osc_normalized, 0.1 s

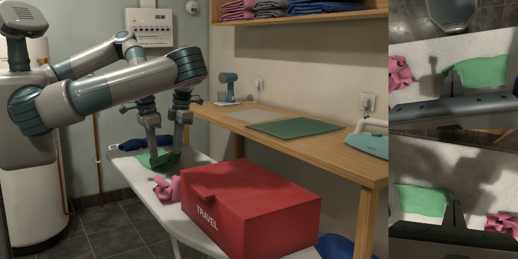R 560 -85 947, -12 3 -99, 0 -100 -3, 3. L 466 -84 946, 12 3 -99, -1 100 3, 2. Base. Camera 38 -1261 1369, 44 86 -25, 89 -46 -2

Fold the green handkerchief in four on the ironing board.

[0.001, 0.037, 0.026, -0.009, 0.004, 0.000, 1.00, 0.002, 0.035, 0.024, -0.009, -0.003, -0.001, 1.00, 0.000, 0.000, 0.000]
